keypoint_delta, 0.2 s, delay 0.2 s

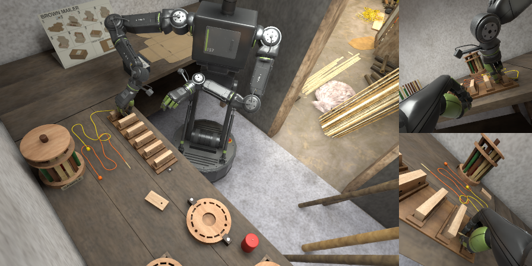R -278 962 877, -2 100 3, -74 0 -67, 0, tips 15 39 124, 16 56 125, 7 43 73, -10 40 65, -22 39 59. L -93 925 903, -56 77 -29, 43 58 69, 0, tips 16 -41 124, 24 -50 125, 6 -50 125, -10 -41 60, -22 -40 55. Base. Camera 1001, 7 77 63, 100 -9 0

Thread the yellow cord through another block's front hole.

R497498503510501494504501488t500501500i500499499m500500500r500500500l500500500 L500500500t500498499i500502499m500501499l500500500 B500500500
